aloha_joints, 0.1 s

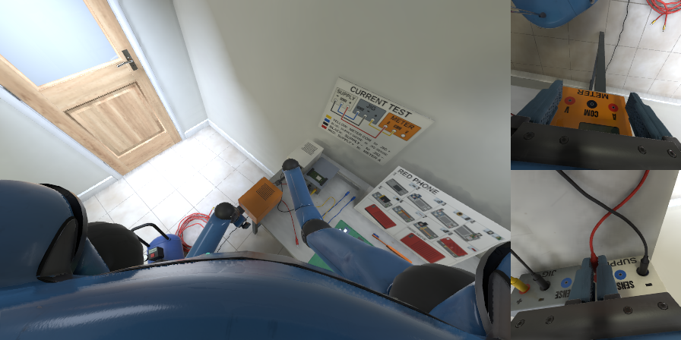R joints -14 20 63 -17 -71 56, 597 -151 46, 28 -22 -94, 62 78 0, 10. L joints -19 -22 114 5 -77 -20, 330 109 64, 20 -16 -97, 62 78 0, 94. Torso joints 795. Base. Camera 100 8 906, 52 6 -85, 12 -99 0
[-0.332, -0.386, 1.982, 0.091, -1.350, -0.347, 1.00, -0.245, 0.345, 1.107, -0.302, -1.238, 0.985, 0.11, 0.795, 0.000, 0.000, 0.000]

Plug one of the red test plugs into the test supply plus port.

[-0.331, -0.386, 1.982, 0.092, -1.350, -0.348, 1.00, -0.244, 0.343, 1.108, -0.301, -1.238, 0.988, 0.01, 0.795, 0.000, 0.000, 0.000]
